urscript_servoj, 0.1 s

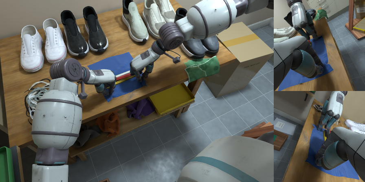R joints 117 48 -109 117 70 -33 10, 622 -35 783, 2 4 -100, 41 91 4, 0, tips 20 47 153, 27 62 154, 9 55 89. L joints 66 41 -37 105 84 -81 -49, 647 132 782, 0 -5 -100, 1 100 -5, 0, tips 21 -50 153, 25 -66 156, 9 -55 85. Torso joints 381. Base. Camera 196 320 1495, 44 -35 -83, -60 -80 1
servoj([2.0360, 0.8354, -1.8938, 2.0429, 1.2252, -0.5753, 0.1788]) # right
rq_move(255) # right
set_thumb([0.020, 0.047, 0.153]) # right
set_index([0.027, 0.062, 0.154]) # right
set_middle([0.009, 0.055, 0.089]) # right
servoj([1.1476, 0.7121, -0.6381, 1.8335, 1.4703, -1.4098, -0.8527]) # left
rq_move(255) # left
set_thumb([0.021, -0.050, 0.153]) # left
set_index([0.025, -0.066, 0.156]) # left
set_middle([0.009, -0.055, 0.085]) # left
set_torso([0.381])
set_base([0.000, 0.000, 0.0000])

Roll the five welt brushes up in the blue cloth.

servoj([2.0285, 0.8334, -1.8944, 2.0370, 1.2205, -0.5708, 0.1775]) # right
set_thumb([0.022, 0.058, 0.150]) # right
set_index([0.028, 0.055, 0.151]) # right
set_middle([0.009, 0.055, 0.085]) # right
servoj([1.1439, 0.7105, -0.6406, 1.8285, 1.4658, -1.4051, -0.8584]) # left
set_thumb([0.022, -0.057, 0.151]) # left
set_index([0.026, -0.059, 0.154]) # left
set_middle([0.009, -0.055, 0.083]) # left
set_base([0.000, 0.000, -0.0001])
